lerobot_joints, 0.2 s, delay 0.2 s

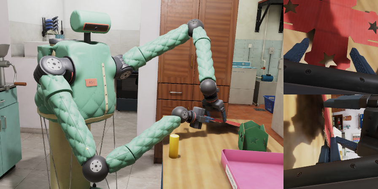R joints 43 3 -63 104 -154 40 -78, 664 394 79, 40 89 -22, 2 24 97, 1. L joints -43 135 20 120 84 -70 -36, 663 451 83, 6 47 -88, 99 -12 0, 98. Torso joints 576. Camera 1319 -889 496, -66 72 -20, 73 68 3
{"right_j1.pos": 42.8, "right_j2.pos": 3.3, "right_j3.pos": -63.4, "right_j4.pos": 103.9, "right_j5.pos": -154.2, "right_j6.pos": 40.0, "right_j7.pos": -77.9, "right_grip.pos": 1, "left_j1.pos": -42.6, "left_j2.pos": 135.1, "left_j3.pos": 20.5, "left_j4.pos": 120.3, "left_j5.pos": 84.4, "left_j6.pos": -70.4, "left_j7.pos": -36.3, "left_grip.pos": 89, "t1.pos": 576.1}

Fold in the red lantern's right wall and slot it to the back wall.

{"right_j1.pos": 43.6, "right_j2.pos": 3.7, "right_j3.pos": -63.9, "right_j4.pos": 103.9, "right_j5.pos": -153.0, "right_j6.pos": 40.7, "right_j7.pos": -78.2, "right_grip.pos": 0, "left_j1.pos": -36.3, "left_j2.pos": 131.7, "left_j3.pos": 17.4, "left_j4.pos": 126.1, "left_j5.pos": 74.8, "left_j6.pos": -67.5, "left_j7.pos": -43.6, "left_grip.pos": 75, "t1.pos": 576.1}
